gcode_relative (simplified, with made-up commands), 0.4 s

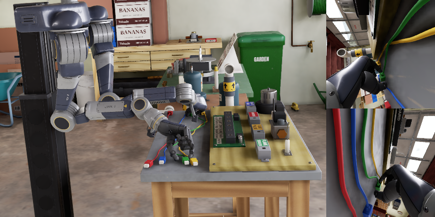R 442 -269 15, 17 -78 -60, 98 21 0, 16, tips 15 25 124, 15 69 125, 6 44 74, -10 40 66, -22 39 60. L 452 293 12, -40 69 -60, -86 -50 0, 16, tips 15 -25 124, 15 -69 125, 7 -43 74, -10 -40 66, -22 -39 60. Base. Camera 549 -1758 556, -11 96 -24, 99 10 -5

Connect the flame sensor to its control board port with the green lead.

T1 G91 G1 X3.0 Y-10.4 Z-3.3 A-0.1 B0.1 C0.0 S16.8
T2 G91 G1 X-0.1 Y0.0 Z-0.4 A0.0 B0.0 C0.0 S16.6
T2 M100 (index) -1.0 0.2 0.0
